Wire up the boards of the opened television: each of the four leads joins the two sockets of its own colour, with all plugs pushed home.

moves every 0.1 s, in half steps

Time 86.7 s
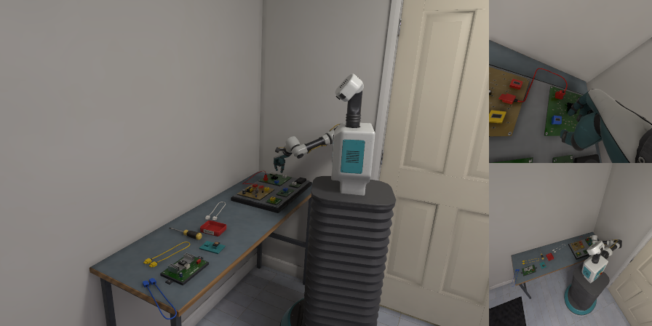C518 R556688786502600501445500584018t515524624i515570625m506543574r490541566l478539560e648622769

R500498500 B507509477
hold
hold
hold
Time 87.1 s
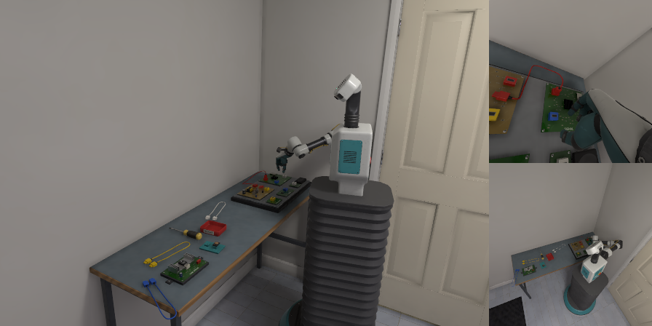C518 R559688787502600501447501585018t515524624i515570625m506543574r490541566l478539560e650620767

hold
hold
hold
hold
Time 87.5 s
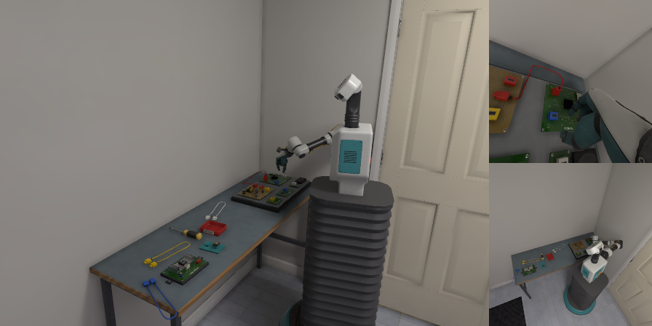C518 R558688786502600501447500585018t515524624i515570625m506543574r490541566l478539560e650620767

hold
hold
hold
R500502498496500501500
R497510497490498500500
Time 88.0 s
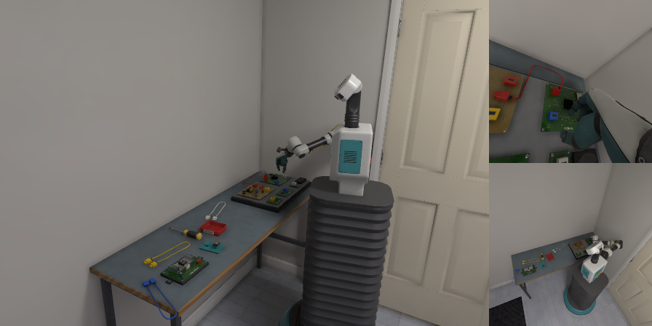C518 R559688786502600500447501585018t515524624i515570625m506543574r490541566l478539560e651621766

R495520497482494502500e505520495
R491530496474490504500e504528491
R483536489467488510500e507550484
R474536483463486517500e502560481
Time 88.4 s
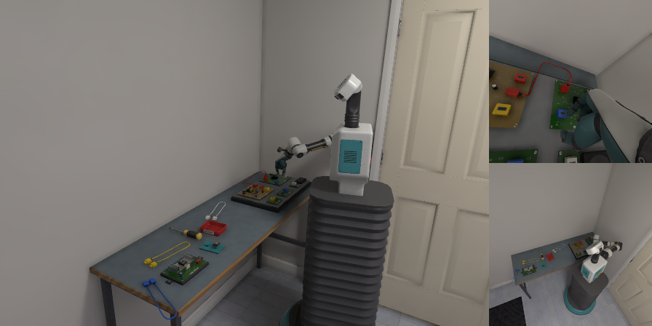C518 R557694785500599483442514580018t515524624i515570625m506543574r490541566l478539560e652628765

R462532478458482524500
R451526474460482532500
R442518470464484539500
R436508471469486544500
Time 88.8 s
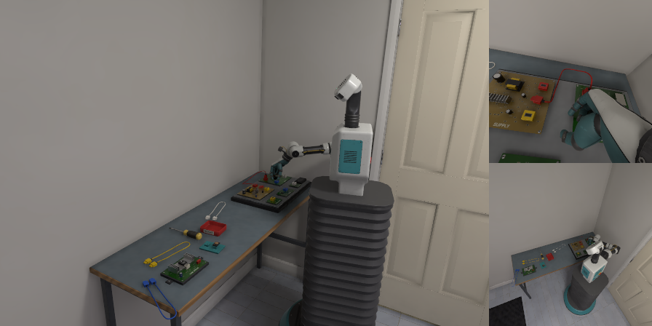C518 R547700779484588455429521567018t515524624i515570625m506543574r490541566l478539560e650642760

R435500474475490545500
R442494478483494541500
R451492482487496534500
R464492488491498525500
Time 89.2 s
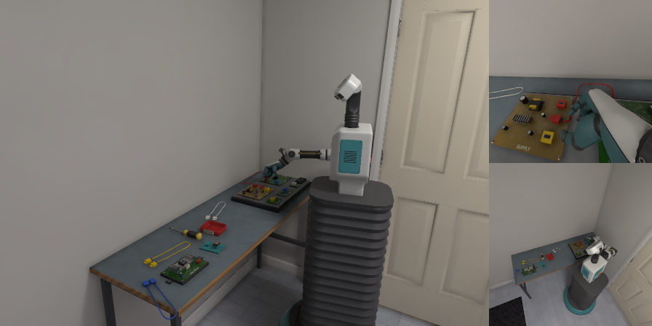C518 R535699774464573442421510561018t515524624i515570625m506543574r490541566l478539560e645652755

R478494493495500513500
hold
R500496498498500502500
hold
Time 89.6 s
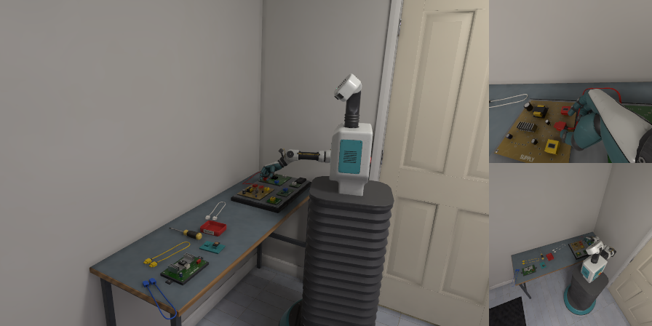C518 R531699774460569440420506560018t515524624i515570625m506543574r490541566l478539560e644654754

hold
hold
hold
R488508484503502505500t500499500i500501500
R480522474505502511500
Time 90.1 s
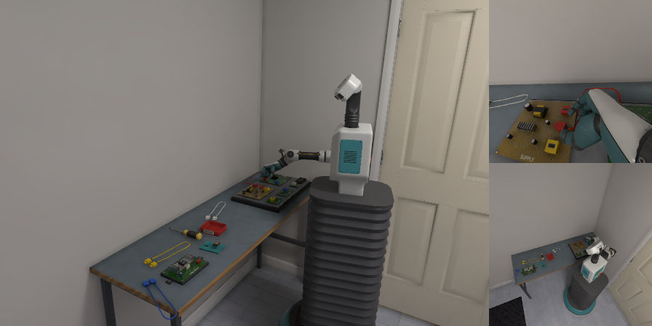C518 R531699773459569440420505560018t515524624i515570625m506543574r490541566l478539560e644655753

R482536475505502511500
R491540488504502507500
R497536495
R499522496500500502500
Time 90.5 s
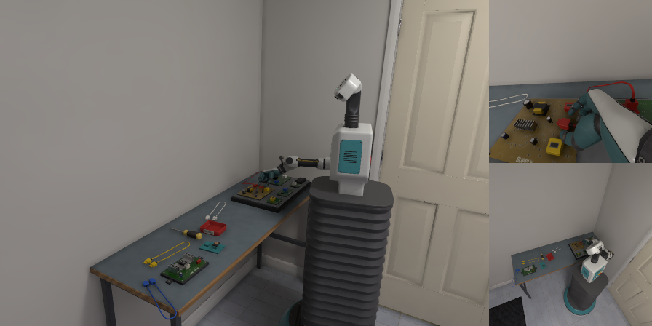C518 R528707770454568442421499561019t515523624i515571625m506543574r490541566l478539560e642663747

Rt500499500
hold
R500498498t500498500
Rt500504500i500496500
hold
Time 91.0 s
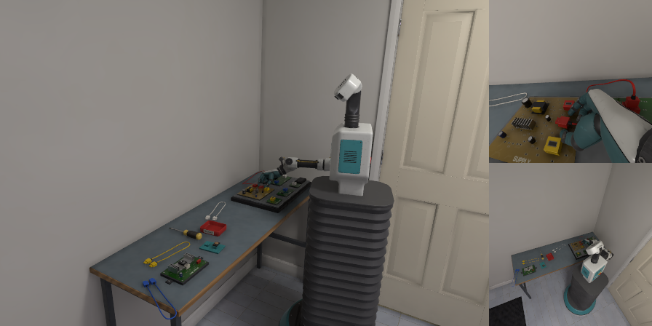C518 R528709770454567442421498561018t515524624i515570625m506543574r490541566l478539560e641664746

Ri500496500
Rt499504500i500496500
Ri500496500
Rt499504500i500496500
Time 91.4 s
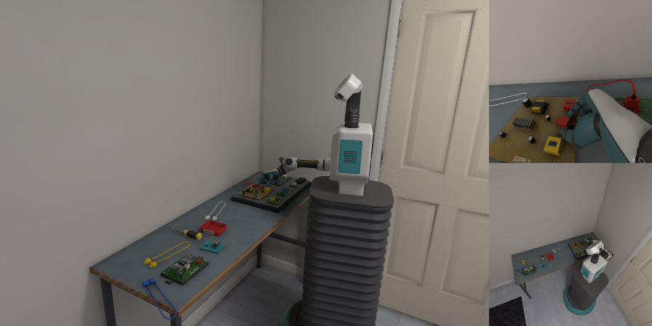C518 R528709770454567442421498561010t516529624i515565625m506543574r490541566l478539560e641664746

Rt499504500i500495500
Rt499504500i500495500
Rt499504499i500496499
Rt500512496i502489496m500500497r500500498l500500498
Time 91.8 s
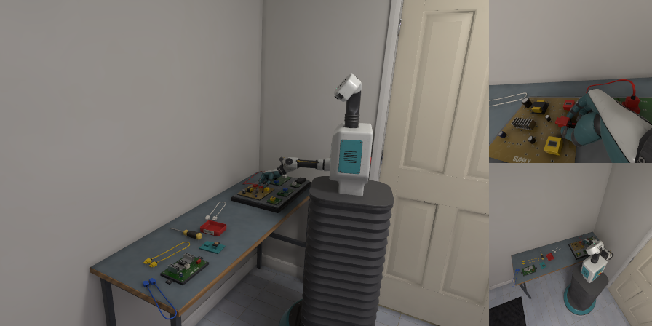C518 R528709770454567442421498561008t516530625i515563626m506543574r490541566l478539560e641664746

Rt501518493i503483493r500500497l501500497
Rt500511497i501490497m500500497
Rt500508498i501493498m500500497r500500497l501501497
Rm500500497r500500497
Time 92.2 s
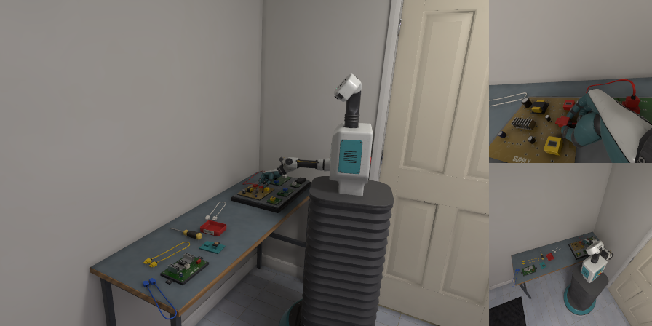C518 R528709770454567442421498561007t516531624i515562625m507544570r490541562l479540556e641664746

Rm500500497l500500498
Rm500500497r500500497l500500498
hold
R502494498t500510497i501491497m500500497r500501497l500501498
R499480496504496501500t501514496i502488496m500500497l500501498
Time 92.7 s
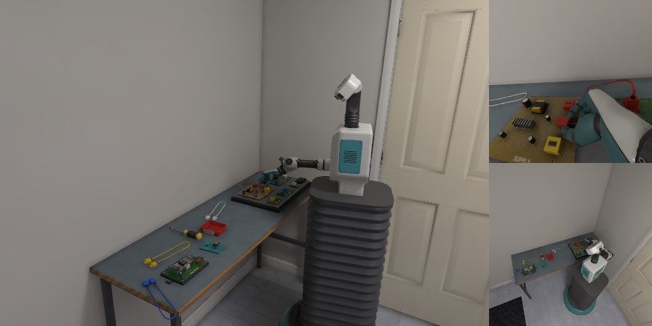C518 R528708770454567442421498561007t515531624i515562625m507544566r490541558l479540553e641664746

R499464496510490500500i502487496r500501498
R497460497518482500500t502515495i502486495m500501498l500501499
R497468497523476501500r499501499l500501499
R497474497525472502500m500501499r499501499
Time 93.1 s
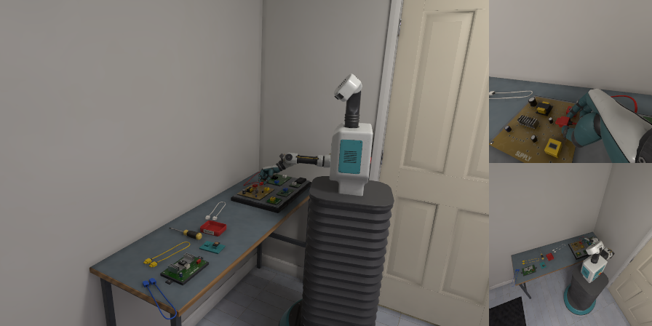C518 R528703770460573445415492552006t515532624i515561625m507545563r490542557l478542552e641660750

R497476497527470502500
R495476497527468502500
R495476495527468502500
R495476497526470504500
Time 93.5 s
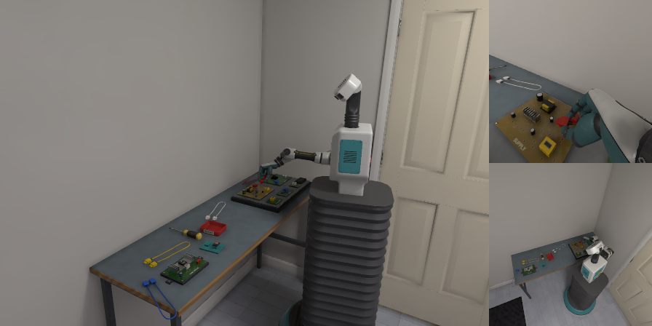C518 R528699770470583452406483530007t515532624i515561625m507545563r490542556l478542551e638658752

R497478497526472504500
R496478499526472506500
R493478497526470506500
R494478499527470508500
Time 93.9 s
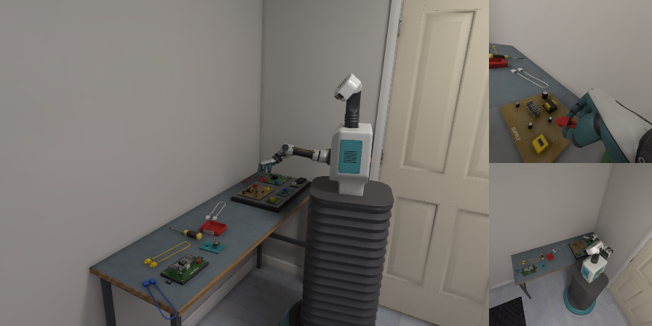C518 R527695770475590464403475503007t515532624i515561625m507545563r490542556l478542551e635657754

R492480500527470508500
R492482502527470508500
R490482502525470509500
R490484502525472511500
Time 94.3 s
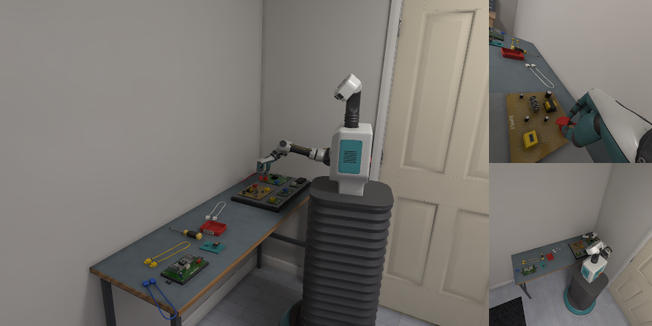C518 R525692772476594476407470478007t515532624i515561625m507545563r490542556l478542551e630656754

R490484502525472511500
R491484504525472511500
R491486504525472511500
R491490504525472513500
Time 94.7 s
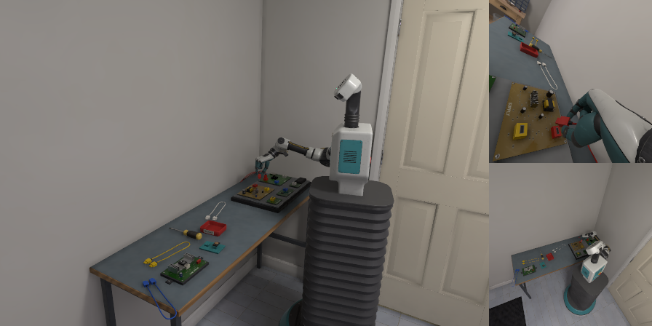C518 R523690773472595486415469458007t515532624i515561625m507545563r490542556l478542551e625656754

R491494504525472511500
R493500504525470511500
R492504502525470511500
R496508501525470511500
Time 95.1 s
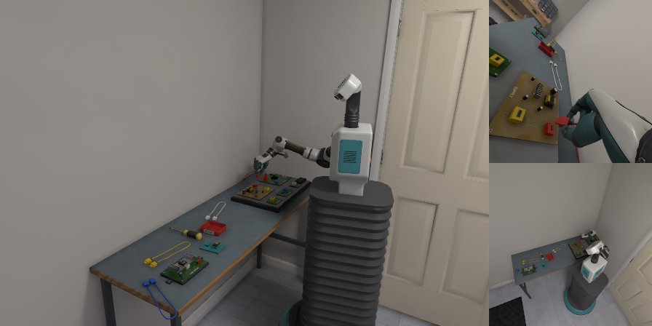C518 R521691775466594498430473434007t515532624i515561625m507545563r490542556l478542551e620657753

R498512500525470511500
R500514500525470511500
R500518498523470509500
R499520496518476506500
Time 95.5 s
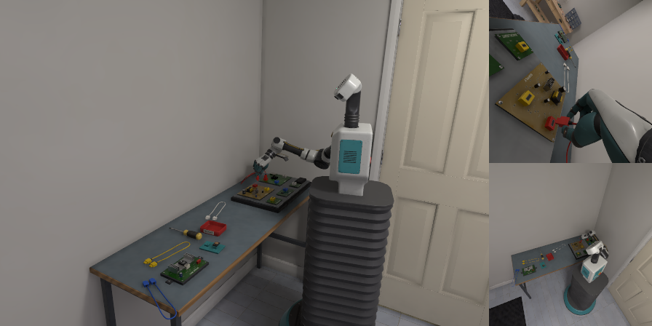C518 R520695776459591505448481417007t515532624i515561625m507545563r490542556l478542551e617658752

R501522496512482506500
R503514497507490503500
R502504498
hold
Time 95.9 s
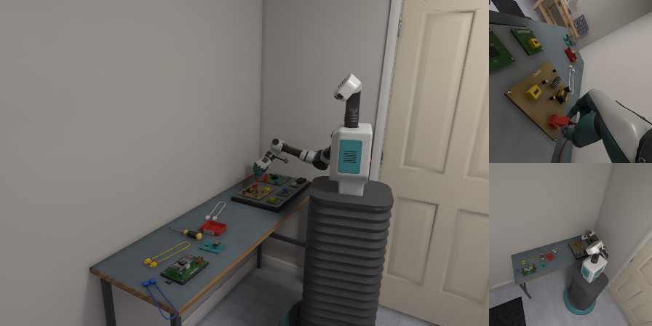C518 R520698776457590506453484413007t515532624i515561625m507545563r490542556l478542551e615659750

hold
hold
hold
hold
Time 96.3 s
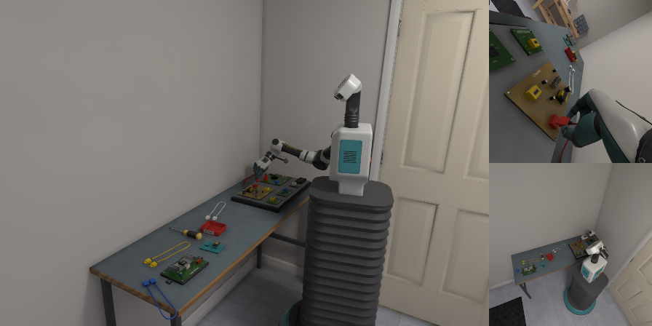C518 R520698776457590506453484413007t515532624i515561625m507545563r490542556l478542551e615659750

R504494499
hold
hold
hold
R494502493503500503500t503514496i502487496r500501499
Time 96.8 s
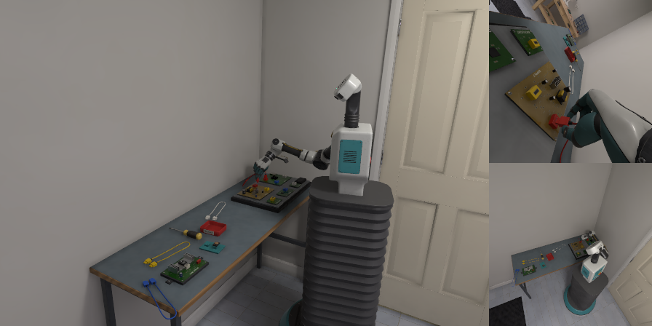C518 R520697776457590506453484413007t515532624i515561625m507545563r490542556l478542551e615659751

R488506491504500507500t503512497i502489497
R485510489t502511497i501490497
R486508491503498503500t501510497i502491497
R486508493i501491497
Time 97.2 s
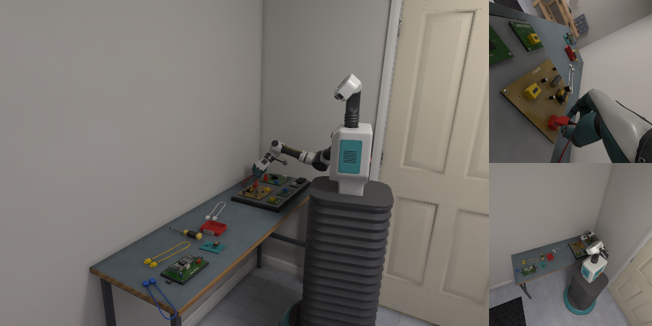C518 R518700774454589508454484413007t517532624i515562625m507545563r490543556l478542551e614661749

R487506495t500509498
R492504500i501492498
R498502502t500508498
R503500505
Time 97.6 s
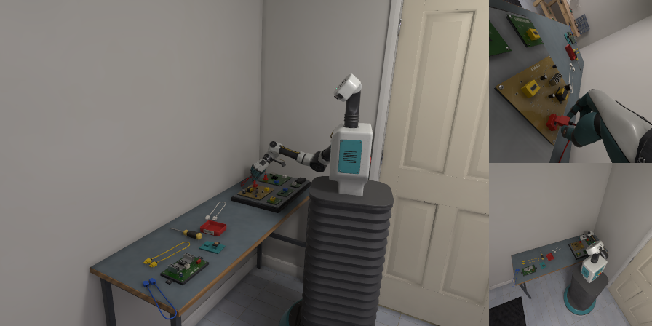C518 R515701775454588508454484412007t516532624i515562625m507545563r490543556l478542551e611661748

R508500506502502502500t501510497i502490497
R509502502511502504500t501511496i502487496
R507502494518500506500t501513496i502486496
R506500488522500507500t501515496i502484495
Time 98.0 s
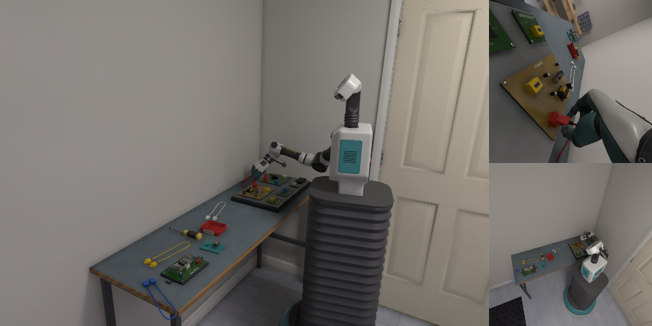C518 R516701775452587513454488412006t516532624i515562625m507545563r490543556l478542551e614662748

R505500487524502507500t501516495i503482494
R506502488515502505500t501517494
Rt502517494
R503500495493502489500
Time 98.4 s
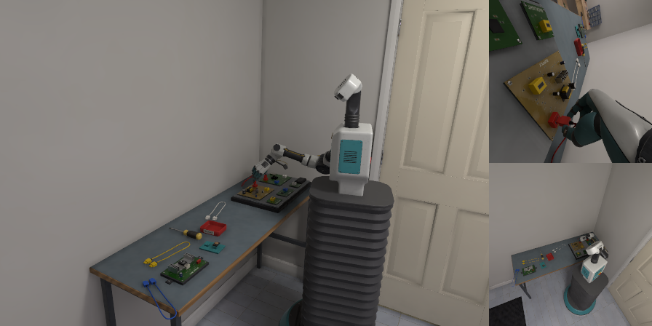C518 R517701774449583523454496411006t515533624i515562625m507545563r490543556l478542551e619664746

R501498496486506476500
R499498496483508471500
R499500496481506471500
R500500498481506470500
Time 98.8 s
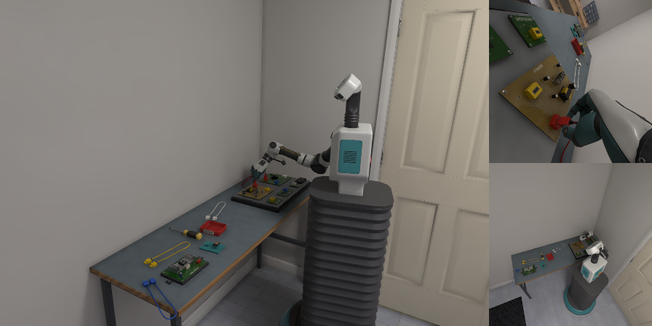C518 R517701774462591517450495414006t514533624i515562625m507545563r490543556l478542551e610663745

R500500498481504470500
R496498499483502471500
R496498499484498473500
R498498498488498482500
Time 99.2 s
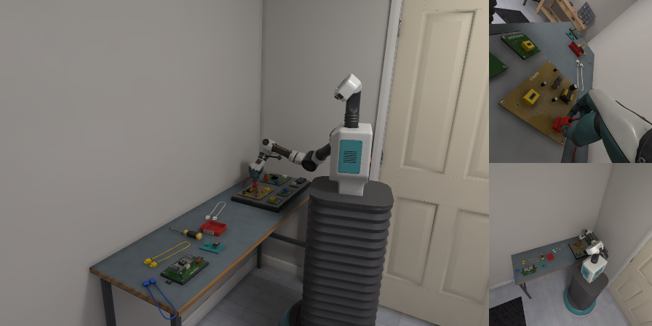C518 R517702774483598504447494415006t516533624i515562625m507545563r490543556l478542551e596658744

hold
R503498497500500498500
hold
hold
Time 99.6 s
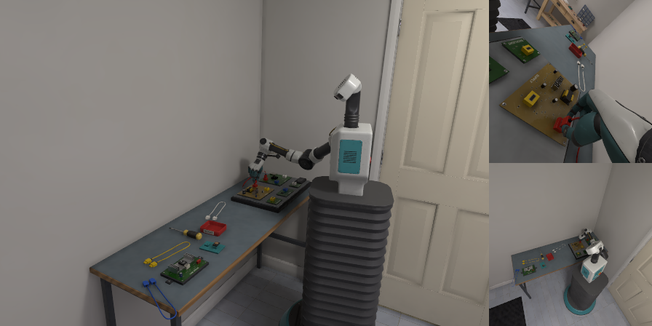C518 R517702774487599501447494415006t516533624i515562625m507545563r490543556l478542551e593657744

hold
hold
hold
hold
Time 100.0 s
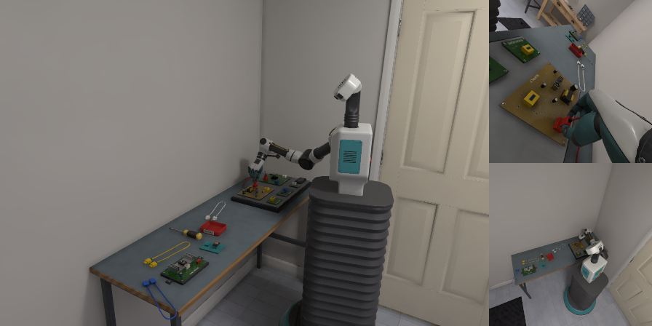C518 R517702774487599501447494415006t516533624i515562625m507545563r490543556l478542551e593657744

hold
hold
hold
Rt501511497i502487496
Rt500506499i501492498
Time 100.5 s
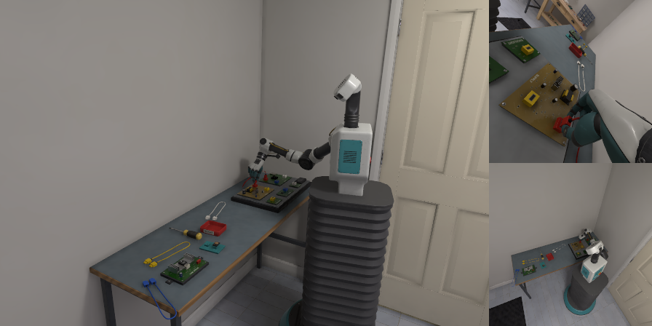C518 R517702774487599501447494415006t516532624i515562625m507545563r490543556l478542551e593657744

hold
Rt501507498
Rt502509497i502490497
Rt501507498i501492498
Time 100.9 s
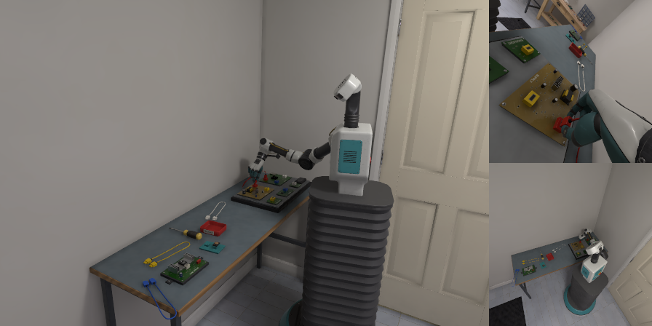C518 R517702774487599501447494415007t516532624i515562625m507545563r490543556l478542551e593657744

hold
hold
R501496496507496496500
R503496495515488493500
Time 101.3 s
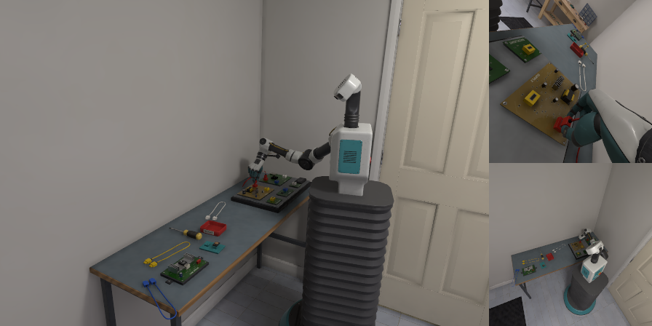C518 R517702774488599504449497414007t516532624i515562625m507545563r490543556l478542551e593657743

R501496496515486493500
R500498500
hold
R500498500i501491497
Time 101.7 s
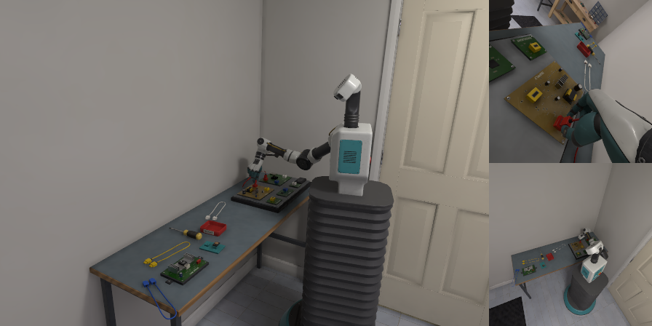C518 R517702774490599508453503412007t516532624i515562625m507545563r490543556l478542551e590657742

R501498496t501509498i502489497
R501498494t501511497i502487496
R503498493t501514496i502486495
Rt501516495i502485494
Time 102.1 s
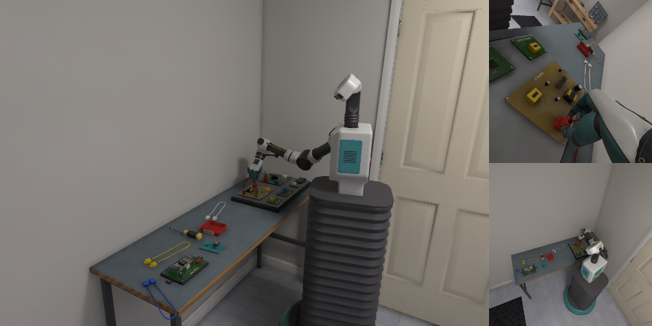C518 R517702773490599508453503412007t516532624i515561625m507545563r490543556l478542551e590657742

R501498496t501518494i503483494
Rt502518494
hold
hold
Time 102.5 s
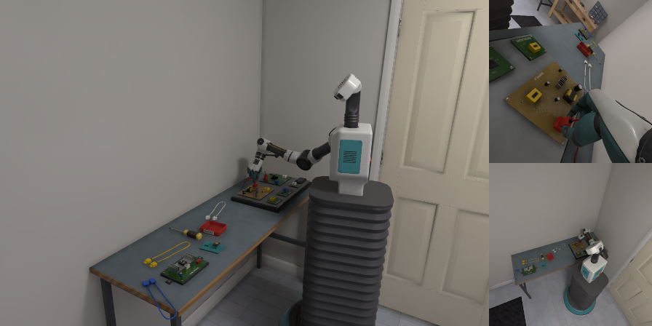C518 R517702773490599508453503412006t516532624i516562625m507545563r490543556l478542551e590657742

hold
hold
hold
hold
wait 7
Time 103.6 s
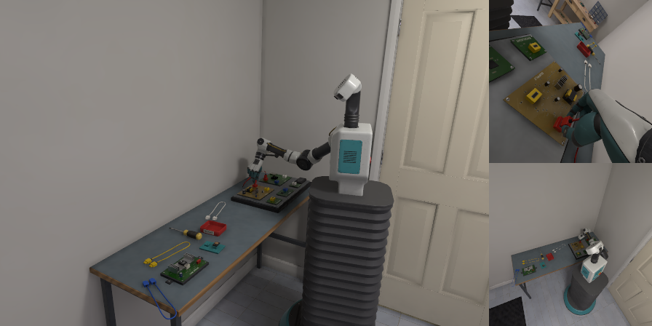C518 R517702773490599508453503412006t516532624i516562625m507545563r490543556l478542551e590657742

hold
hold
hold
R504498499494500501500t504526490i505473488r500500501
R504500501490500502500t505535484i507465482
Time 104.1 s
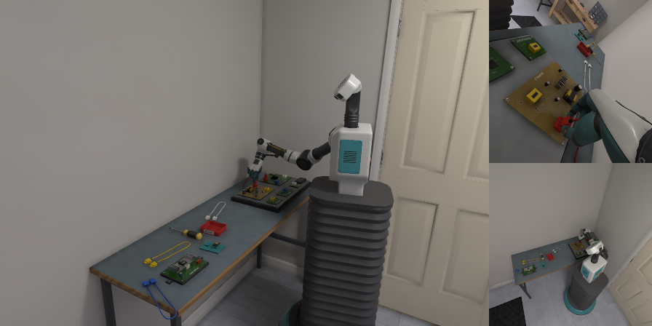C518 R517702773490599507453502412006t516532624i515561625m507545563r490543556l478542551e590657742

R502502502490500502500t505535483i507465481
R502504500t505536483i508464481r500500499
R502506498
R503512497
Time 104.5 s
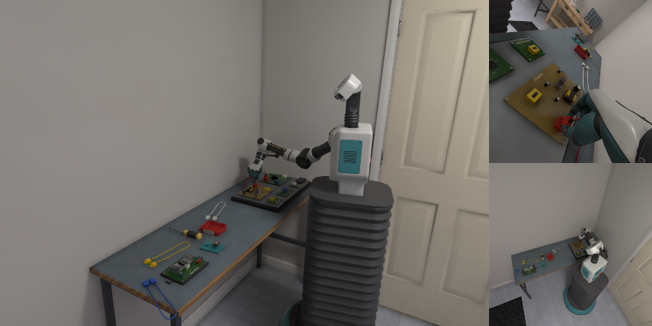C518 R517702774489599503453497412005t516533624i515561625m507545563r490543556l478542551e589655743

R503528497
R503544497
R503542497t504537482
hold
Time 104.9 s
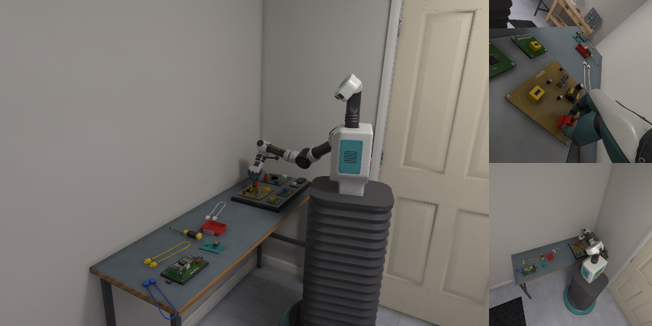C518 R517706774488599503453497412005t517533624i516561625m507545563r490543556l478542551e588655742

hold
hold
hold
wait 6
R502510498t503537482i507465481
